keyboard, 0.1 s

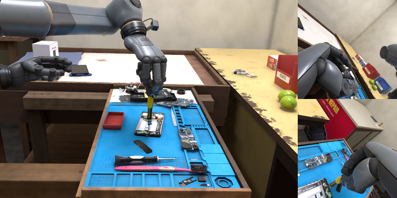R 14 224 653, 2 100 -9, 52 -8 -85, 4, tips 17 35 123, 24 55 124, 6 55 124, -14 43 56. L -231 202 742, 100 6 -6, -6 5 -100, 42, tips 17 -17 124, 26 -76 124, 6 -75 124, -13 -41 66. Camera 353, 1 36 93, 100 -3 0

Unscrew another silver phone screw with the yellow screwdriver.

R> q3 x4
